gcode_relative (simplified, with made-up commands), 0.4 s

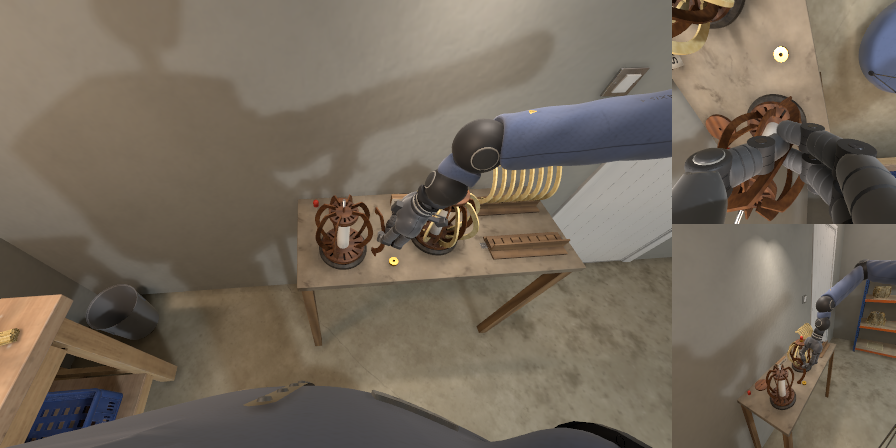R 594 -75 232, 20 30 -93, -98 15 -16, 0, tips 0 -6 174, 15 2 175, -15 7 177. Base. Head 8 53. Camera 131 3 869, 60 9 -80, 14 -99 0

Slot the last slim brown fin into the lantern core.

G91 G1 X6.8 Y60.8 Z-22.1 A0.3 B-0.2 C2.7 S0.0
